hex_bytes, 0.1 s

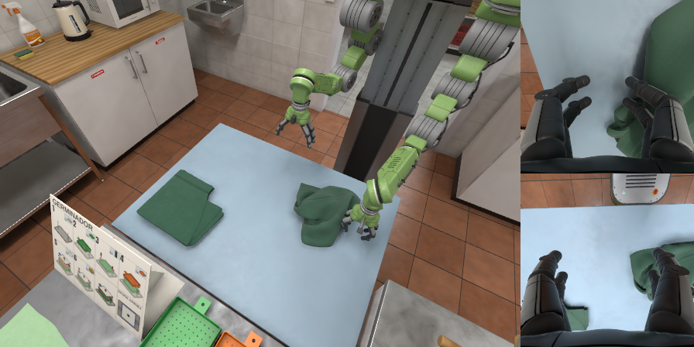R 150 744 817, 0 100 0, 86 0 -51, 126, tips 18 -74 147, 18 74 147, -18 74 147, -18 -74 147. L 373 906 471, 0 100 0, -86 0 50, 50, tips 18 33 147, 18 -33 147, -18 -33 147, -18 33 147. Base. Camera 1764, 0 77 64, 100 -1 0

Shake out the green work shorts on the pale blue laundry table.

8008008008008008000008008008008008008008008008008008008007FC8448178008008009AB800800800800800800800800800800800800800800800
